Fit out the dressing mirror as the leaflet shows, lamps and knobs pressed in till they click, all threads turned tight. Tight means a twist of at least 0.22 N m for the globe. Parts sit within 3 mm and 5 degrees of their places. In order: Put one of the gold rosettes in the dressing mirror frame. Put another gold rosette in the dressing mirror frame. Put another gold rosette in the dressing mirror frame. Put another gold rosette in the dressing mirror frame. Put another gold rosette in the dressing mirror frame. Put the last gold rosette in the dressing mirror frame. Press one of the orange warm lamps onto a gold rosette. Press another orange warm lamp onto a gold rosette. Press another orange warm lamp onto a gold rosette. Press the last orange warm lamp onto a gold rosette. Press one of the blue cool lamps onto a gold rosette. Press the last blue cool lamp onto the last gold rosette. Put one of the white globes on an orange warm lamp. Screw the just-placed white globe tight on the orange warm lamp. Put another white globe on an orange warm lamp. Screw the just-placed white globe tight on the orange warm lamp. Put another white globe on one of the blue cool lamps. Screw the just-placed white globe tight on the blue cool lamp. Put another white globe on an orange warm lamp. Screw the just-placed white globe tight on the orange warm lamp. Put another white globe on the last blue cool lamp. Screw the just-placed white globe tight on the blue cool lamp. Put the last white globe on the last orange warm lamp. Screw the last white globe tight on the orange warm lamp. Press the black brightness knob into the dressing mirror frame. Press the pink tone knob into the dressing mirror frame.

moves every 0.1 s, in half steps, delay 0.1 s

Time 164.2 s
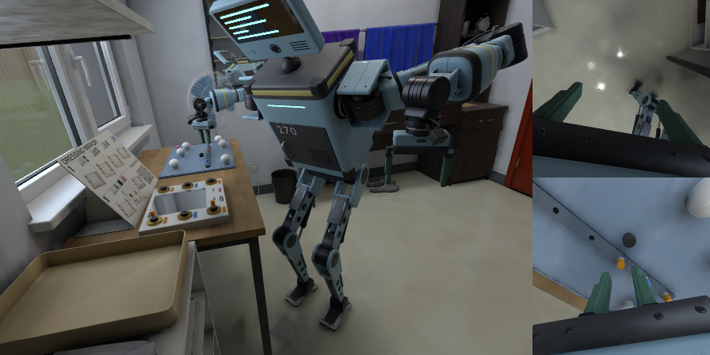C523 R409596631500600500411500545030e484533646 L586574408500600500406500534110e652501446

R502544501e498518499
R502548501
R500538500
R500526500
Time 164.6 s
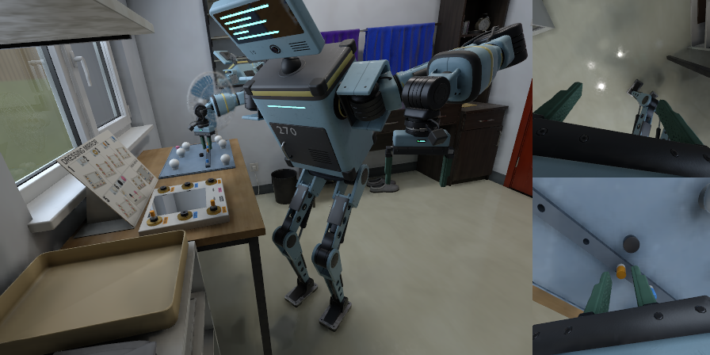C523 R409606631500600500411500545030e484536645 L586574408500600500406500534110e652502447

R500514500
hold
hold
R500500500500500500470
hold
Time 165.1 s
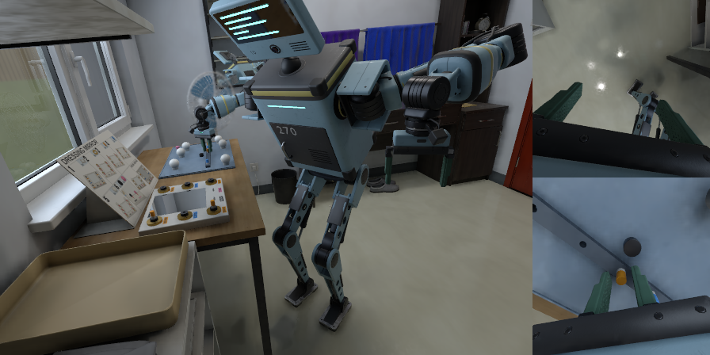C523 R409608631500600500411500545030e483537645 L586574408500600500406500534110e652502447

hold
hold
hold
hold
R500478500
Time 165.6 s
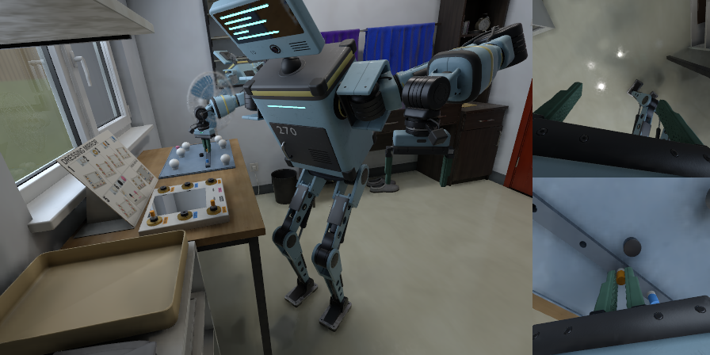C523 R409608631500600500411500545012e483537645 L586574408500600500406500534110e652502447

R499454494e504492501
R488436475
R475432451
R463444426500500500500e449486496
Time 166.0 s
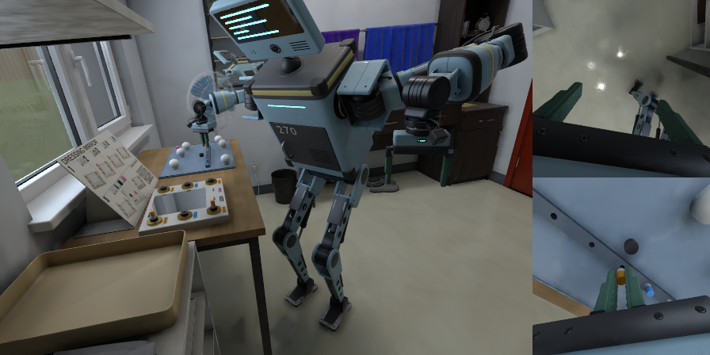C523 R407595626500600500411500545012e481533645 L586574408500600500406500534110e652501447

R458462410e432494492
R456476399e421498487
R458488396e418502482
R462494393
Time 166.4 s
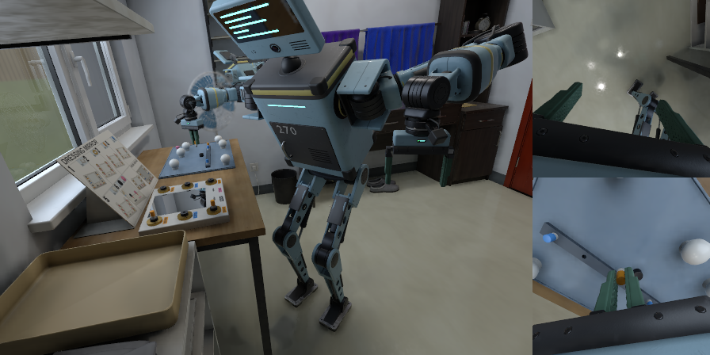C523 R399589608500600500411500545012e470532644 L586574408500600500406500534110e652501446

R462498393499498502500
R466502391
R470502389e417502462
R473502391e417506455
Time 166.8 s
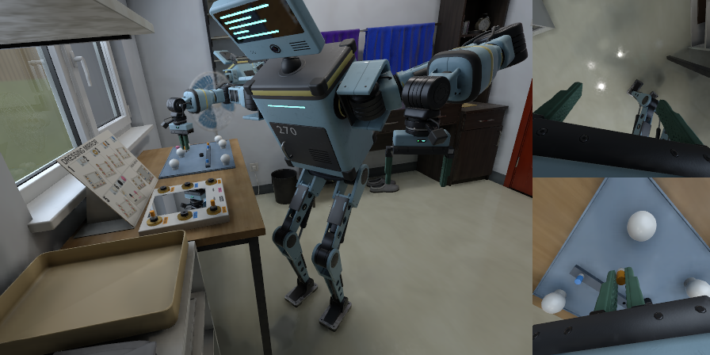C523 R391589582500600501410500544012e447532635 L586574408500600500406500534110e652501446

R476500391
R480502389
R484502389497500501500
R487502389
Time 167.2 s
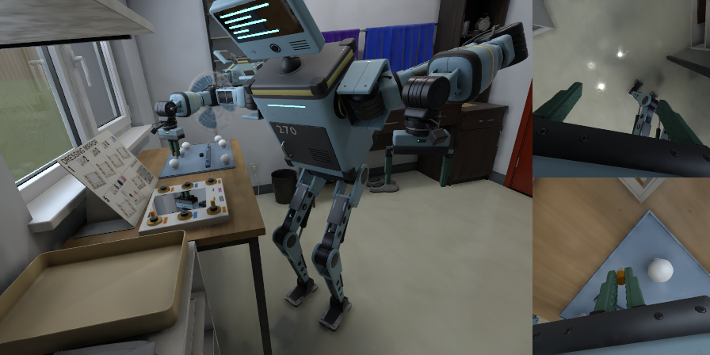C523 R387589561500600501410500544012e433531625 L586574408500600500406500534110e652501446

R490502388
R492502388
R495502387500498500500
R500504388
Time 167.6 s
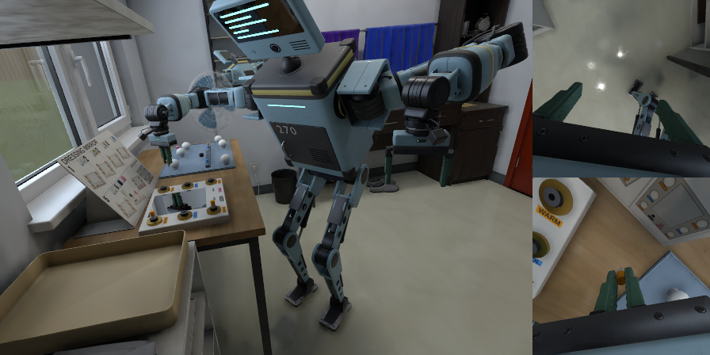C523 R385589537500600501410500544012e419531609 L586574408500600500406500534110e652501446

R504508389
R506512392e462496411
R506516400
R506520424497498501500
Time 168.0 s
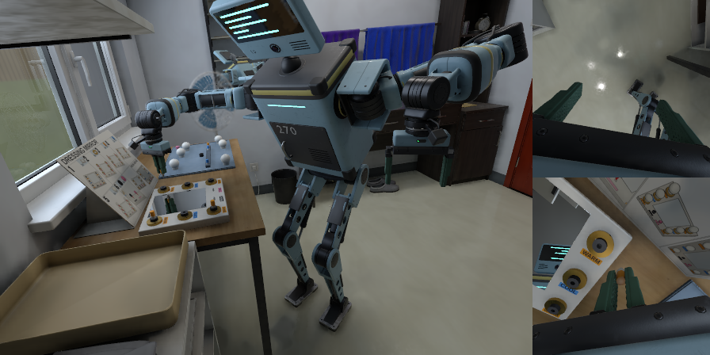C523 R386590513500600501410499544012e409531589 L586574408500600500406500534110e652501446

R506524453
R502516480
hold
hold
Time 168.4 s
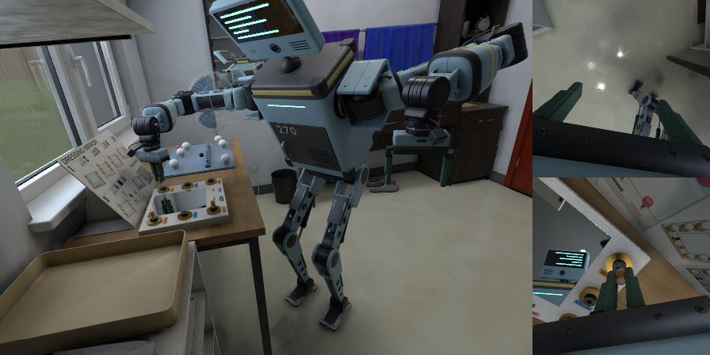C523 R387594504500600500410500543012e406532578 L586574408500600500406500534110e652501446

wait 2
R503502499
R506506499
R504508501
R504508501
